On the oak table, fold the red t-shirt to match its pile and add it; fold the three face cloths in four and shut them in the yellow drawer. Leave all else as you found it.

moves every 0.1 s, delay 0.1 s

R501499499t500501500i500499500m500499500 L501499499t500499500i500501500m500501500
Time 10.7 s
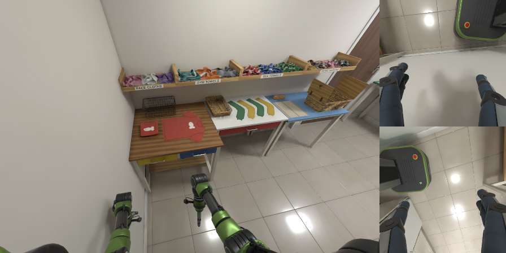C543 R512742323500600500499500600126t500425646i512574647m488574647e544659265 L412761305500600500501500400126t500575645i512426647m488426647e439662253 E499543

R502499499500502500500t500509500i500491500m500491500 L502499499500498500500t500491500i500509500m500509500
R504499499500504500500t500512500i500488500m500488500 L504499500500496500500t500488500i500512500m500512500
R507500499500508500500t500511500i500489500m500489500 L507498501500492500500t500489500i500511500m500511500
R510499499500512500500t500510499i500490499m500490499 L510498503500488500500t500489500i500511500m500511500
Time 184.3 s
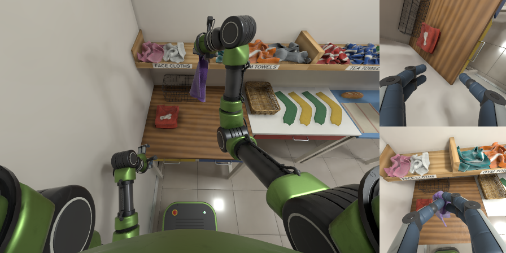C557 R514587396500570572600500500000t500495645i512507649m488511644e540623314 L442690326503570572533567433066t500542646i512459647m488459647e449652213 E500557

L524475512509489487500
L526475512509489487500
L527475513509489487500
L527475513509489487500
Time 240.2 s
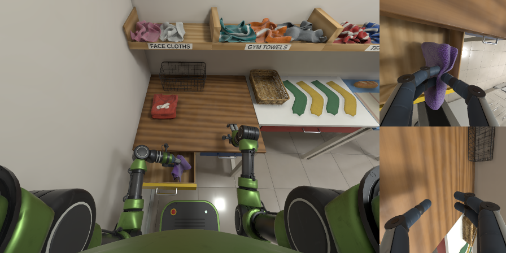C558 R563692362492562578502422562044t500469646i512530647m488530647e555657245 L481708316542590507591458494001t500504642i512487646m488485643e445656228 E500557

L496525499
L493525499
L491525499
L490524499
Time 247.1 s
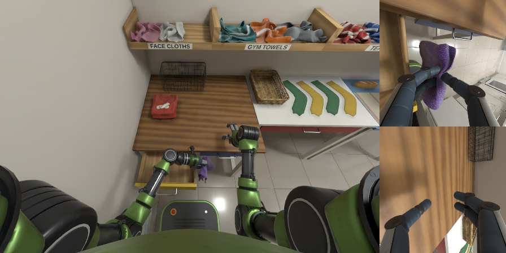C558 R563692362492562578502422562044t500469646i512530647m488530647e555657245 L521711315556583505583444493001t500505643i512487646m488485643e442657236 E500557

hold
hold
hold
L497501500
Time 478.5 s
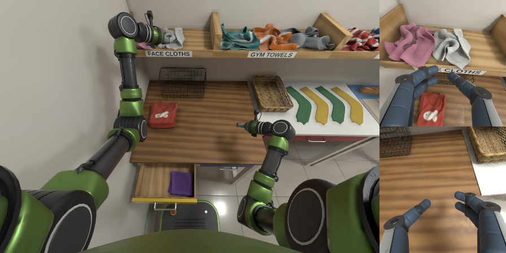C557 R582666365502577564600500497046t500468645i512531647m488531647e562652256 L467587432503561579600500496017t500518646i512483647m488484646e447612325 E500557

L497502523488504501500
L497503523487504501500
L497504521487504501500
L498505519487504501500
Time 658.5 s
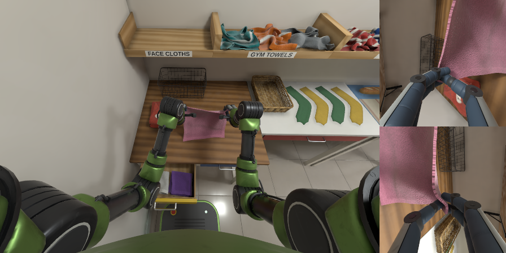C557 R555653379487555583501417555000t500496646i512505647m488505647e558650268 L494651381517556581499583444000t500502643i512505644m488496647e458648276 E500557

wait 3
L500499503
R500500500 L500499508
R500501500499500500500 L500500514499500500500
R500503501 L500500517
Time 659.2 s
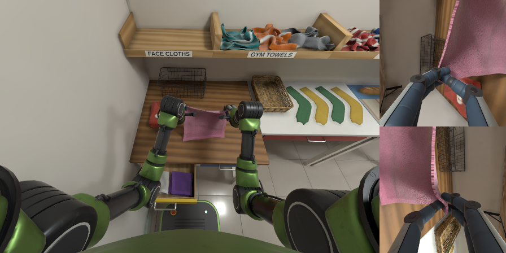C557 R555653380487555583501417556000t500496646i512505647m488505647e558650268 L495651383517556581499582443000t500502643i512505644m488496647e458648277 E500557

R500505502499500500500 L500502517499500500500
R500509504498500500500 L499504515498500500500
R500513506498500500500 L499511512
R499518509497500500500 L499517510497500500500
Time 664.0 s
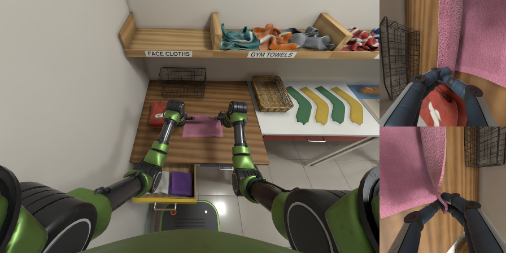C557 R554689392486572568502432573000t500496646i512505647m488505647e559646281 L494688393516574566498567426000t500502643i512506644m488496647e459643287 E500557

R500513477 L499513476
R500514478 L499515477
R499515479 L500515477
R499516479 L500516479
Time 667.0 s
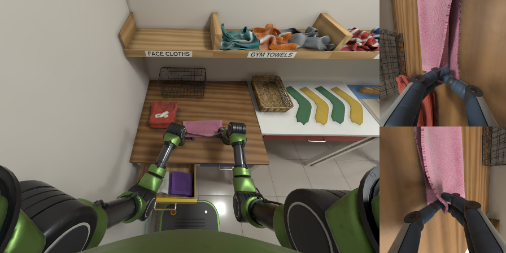C557 R554704374487571569502430572000t500496646i512505647m488505647e558652262 L494704373516570569490571430000t500502643i512506644m488496647e454651267 E500557

R500502496502500500500 L499502494506506506500
R500501497 L499502494506506506500
R500501497502500500500 L499501495506505506500
R500501498 L499501496505504505500
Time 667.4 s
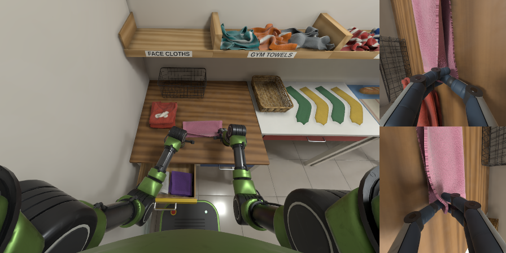C557 R554705373487570570502429571000t500496646i512505647m488505647e558652260 L493705371517566573479575437000t500502643i512506644m488496647e453651263 E500557

R500501498 L499501497504503504500
L499501497502502502500
hold
L500499499
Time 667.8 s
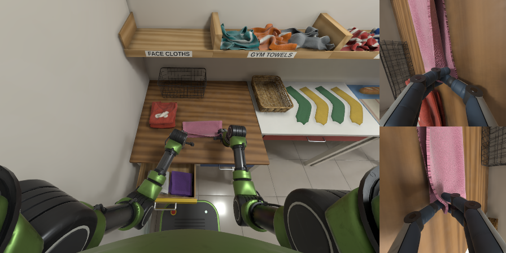C557 R554706373487569571502428570000t500496646i512505647m488505647e558652259 L493705371517564575474576441000t500502643i512506644m488496647e453652261 E500557

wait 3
R499499499t500531478 Lt500475483i500516489m500524486
R499498499t500521486i500484491m500483490 Lt500485490i500507495m500515491
Rt500500496i500501497m500501497 L499498498t500504499i500488501m500497498
R500498499t500484499i500514499m500514499 L499497497t500518502i500477503m500485500
R500497499t500481500i500517500m500517500 L500497496t500521503i500480503m500482501
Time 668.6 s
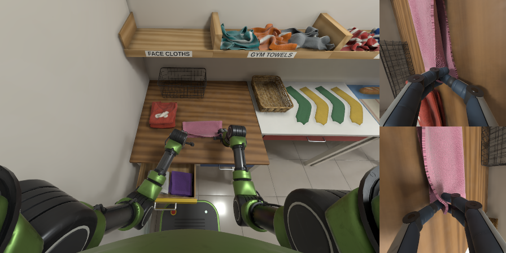C557 R554705373487569571502429570000t500495644i512506645m488506646e558652259 L493705370517564575474576441000t500503642i512502643m488495646e453652261 E500557

Rt500480501i500518501m500517500 L500497496t500523504i500479504m500482501
R500497499t500491501i500508501m500508501 Lt500510501m500491500
R500497499t500498500i500502500m500502500 L500498497t500502500m500498499
Rt500502500 L500498496i500497500m500502500
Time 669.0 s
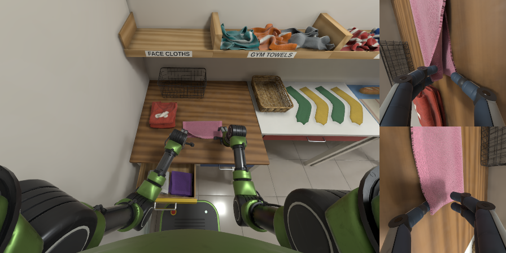C557 R554705373487569571502429570030t500476645i512523646m488523646e558652259 L493704370517564575474576441029t500525646i512481647m488477647e452652260 E500557

R500498498m500498500 L499497495i500501500m500501500
R500497495i500499500 L498497494t500496499i500504499m500503500
R501496492 L498496492t500499500i500499500m500501500
R503495488 L497494489
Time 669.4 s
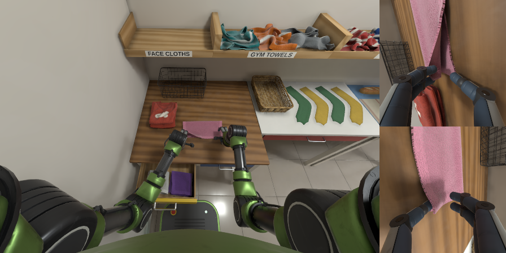C557 R554704372487569571502429570027t500478645i512522646m488521646e558652258 L493704368517564575474576441024t500522645i512482646m488479646e452652258 E500557

R504493484 L497490485
R506489480 L497486481
R507484479 L499482479
R508479480 L501479479
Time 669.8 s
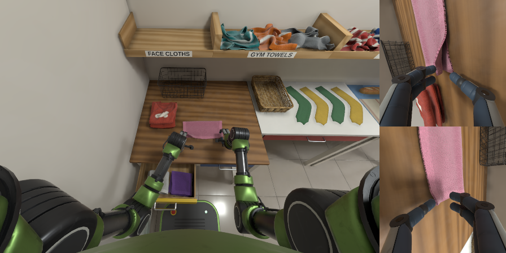C557 R556701366487569571502428570027t500478645i512521646m488521647e558653254 L492700363517564575474576441026t500522645i512479646m488479646e450653254 E500557

R508475483 L503477481
R507476488 L504479486
R506480493 L504483491
R503488497 L503490495
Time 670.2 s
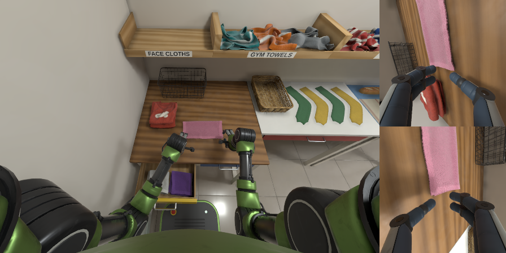C557 R559693361487569571502428570027t500478645i512521646m488521647e557653249 L493693357517564575474576441026t500522645i512479646m488479646e448653250 E500557

hold
R500498499 L500498498
hold
hold
R500498501500502502500t500495500i500505500m500505500 L501499500499498499500t500504500i500496500m500495500
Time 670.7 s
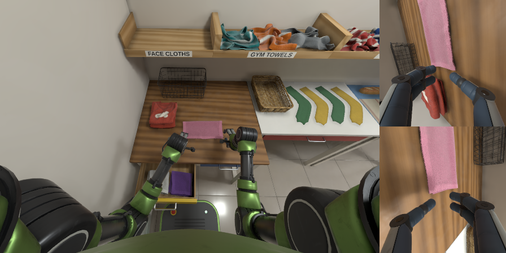C557 R559691361487569571502429570027t500478645i512521646m488521647e557653249 L494691356517564575474576441026t500522645i512479646m488479646e448653250 E500557

R501498504499504503500t500493500i500507500m500507500 L502498500499496497500t500507500i500493500m500493500
R501497507498508506500 L504497500498494496500m500493500
R502496510497510508500 L505496500497492494500
R502495511496513510500 L507495500496490493500
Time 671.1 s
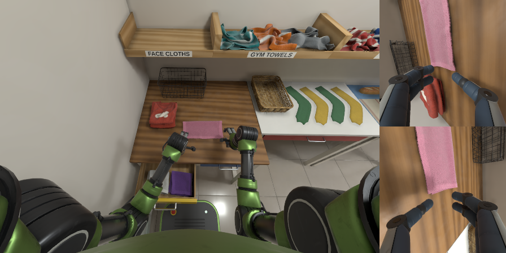C557 R560691362487569571507429570038t500472645i512527646m488526647e558653250 L494690356515565575478576439036t500527645i512474646m488474647e448653251 E500557

R502495512495514511500 L508495500495489492500
R501494513495515512500 L510494500495489492500
R501494514495515512500 L511494500495488492500
R502494514495515512500 L512495500495488492500
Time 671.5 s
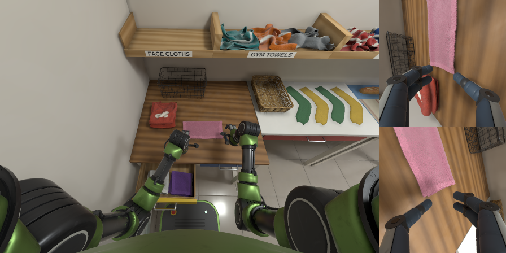C557 R560689366490572569528436571040t500471645i512528646m488528647e559652256 L497689356512567573493574433040t500529645i512472646m488472647e450653253 E500557

R502494513495515512500 L512495501495488492500
R501494513495515513500 L513494502495488492500
R500494513496515513500 L514494501495488491500
R500494512496515512500 L514494501495488491500
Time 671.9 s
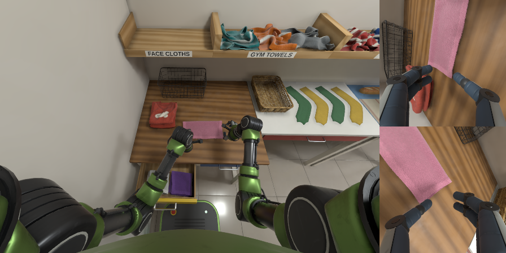C557 R561688371491575566550446568040t500471645i512528646m488528647e560652263 L501687357508571570510569429040t500529645i512472646m488472647e452652257 E500557

R501494512495515512500 L514495501496488491500
R500494512495515512500 L515495502496488492500
R500494513495515512500 L516495502495488492500
R500494512495515512500 L516494503495488492500
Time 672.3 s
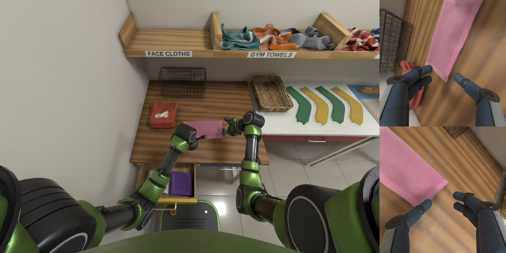C557 R561686376492577563569459559040t500471645i512528646m488528647e561650268 L506686357505574567528563428040t500529645i512472646m488472647e455652261 E500557

R500494512495515512500 L516494503495488492500
R500494512496516512500 L517494503495488491500
R500495511495515512500 L518495502495488491500
R500494511493515510500 L518494503495487492500
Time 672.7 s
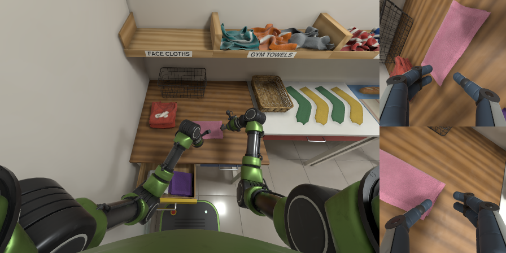C557 R562684381492580560584473547040t500471645i512528646m488528647e563649272 L512684359503578562545555430040t500529645i512472646m488472647e458651265 E500557

R499494512490513508500 L518495503495486493500
R498494512487512506500 L519494504495484494500
R498493513485511505500 L520495505494483495500
R497493512484511504500 L522494507494483495500
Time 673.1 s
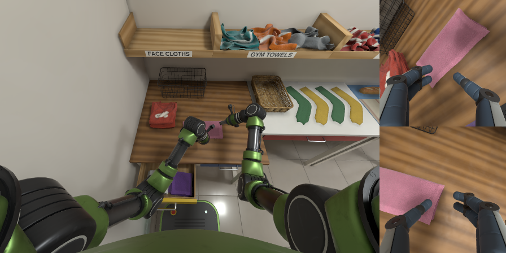C557 R562683385493585552593488534040t500471645i512528646m488528647e564647279 L519682360499582558561546436040t500529645i512472646m488472647e461649270 E500557

R497493512484510503500 L523494507493483495500
R496494511484510503500 L524494508494483495500
R495493511484510503500 L525494509494483495500
R495494511483511504500 L526494510494482495500
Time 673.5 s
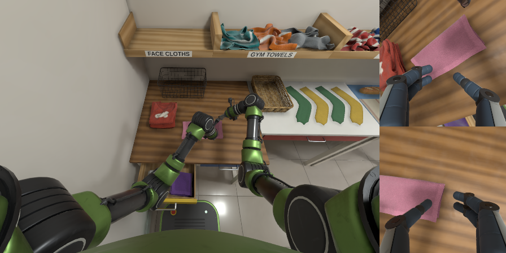C558 R555685385494594535597498524040t500471645i512528646m488528647e561647285 L522685358492586550577537448040t500529645i512472646m488472647e464650271 E500557

R494494512483511504500 L527494511494482495500
R494494512483510504500 L528494512494483495500
R493494512484510503500 L529494513494483495500
R493494511484510503500 L529494513494483495500
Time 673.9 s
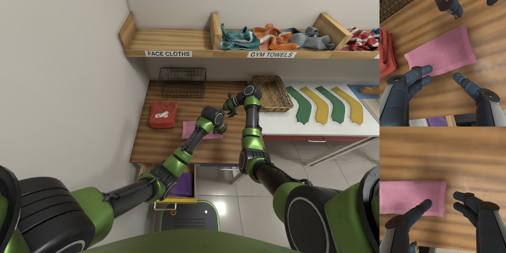C558 R553684389492599515599506510040t500471645i512528646m488528647e562640297 L531684362487590541588529464040t500529645i512472646m488472647e471645278 E500557

R493494510484510503500 L529494512494483495500
R494494509485510503500 L528495512494484495500
R494494508486509503500 L526495511495485495500
R495495507489507503500 L521496509496488496500
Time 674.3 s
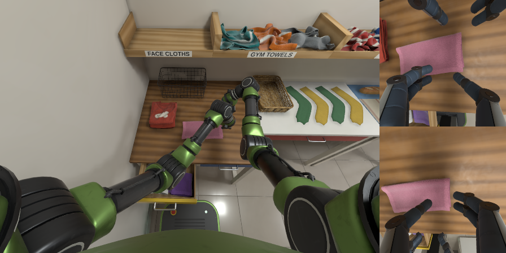C558 R551682392489599496599510496040t500471645i512528646m488528647e562631307 L542682366484594530596522481040t500529645i512472646m488472647e479638286 E500557

R495496505492506502500 L515496506497491497500
R497498502495503501500 L508497503
hold
hold
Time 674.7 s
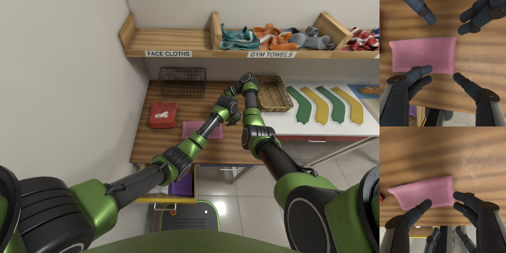C558 R550681394486598486598512488040t500471645i512528646m488528647e563624314 L548681369484596524598518492040t500529645i512472646m488472647e484632290 E500557

hold
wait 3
R498499498
hold
hold
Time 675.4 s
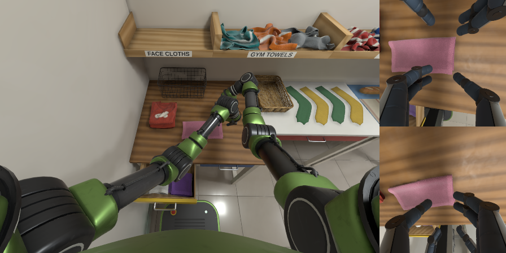C558 R550681394486598485598512488040t500471645i512528646m488528647e563623314 L548681369485596524598518492040t500529645i512472646m488472647e484632291 E500557

R499498498
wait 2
R499499499
R499503499e500502502 L499503499e501502502
R499510499e500509502 L499511499e501509502
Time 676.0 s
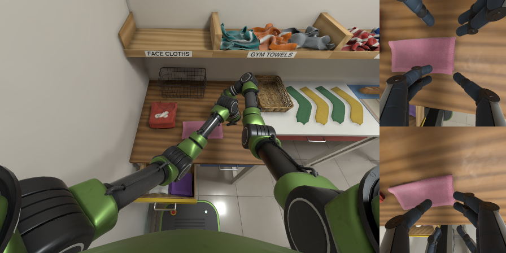C558 R549681394486598485598512488040t500471645i512528646m488528647e563624314 L548681369485596524598518492040t500529645i512472646m488472647e484632291 E500557

R499519499e500517502 L499520499e501517502
R499527499e500521502 L499527499e501522502
R499530499e500523502 L499530499e501524502
R499529499e500523502 L499529499e501524501
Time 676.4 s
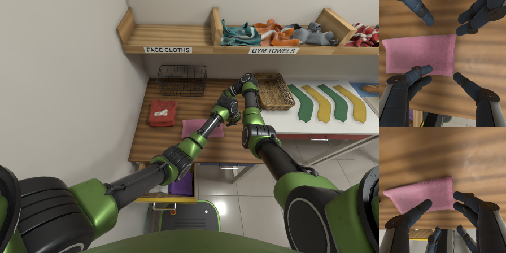C557 R550685397486598485598512488040t500471645i512528646m488528647e564624317 L549685372485596524598518492040t500529645i512472646m488472647e485633293 E500557

R499525498e500523502 L499525499e501524502
R499523498e500523502 L499523499e501524502
R499523498e500523502 L499523499e501524502
R499524499e500523502 L499524499e501524502
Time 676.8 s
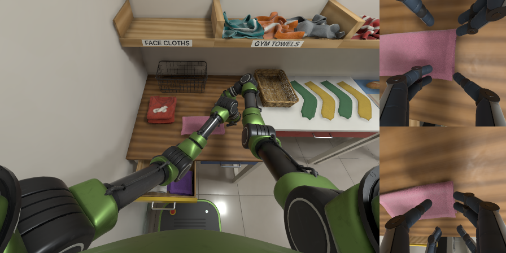C558 R555688398486598485598512487040t500471645i512528646m488528647e568627318 L554688373485596524598518492040t500529645i512472646m488472647e490636295 E500557

R499522499e500524502 L499522499e501524502
R499515499e500521501 L499516499e501521502
R499507499
hold
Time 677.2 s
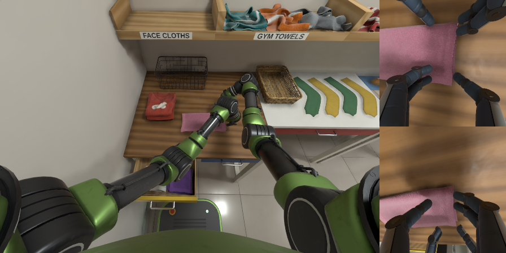C557 R555679397486598485598512486040t500471645i512528646m488528647e567620317 L553679372485596524598518491040t500529645i512472646m488472647e488629294 E500557

hold
hold
hold
R500501499 L500501499500499500500
